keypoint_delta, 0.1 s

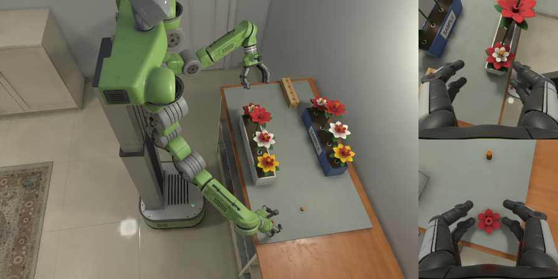R 302 1258 370, 57 78 26, 41 0 -91, 53, tips 18 -34 147, 18 35 147, -18 34 147, -18 -34 147. L 252 1043 993, 24 78 -58, -92 0 -40, 86, tips 18 51 147, 18 -51 147, -18 -51 147, -18 51 147. Base. Camera 1314, 2 85 53, 100 -2 0

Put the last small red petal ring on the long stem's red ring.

R501507500502500495498499503t500500500i500500500m500500500r500500500 L500500499496500499504500503t500500500i500500500m500500500r500500500 B500500500
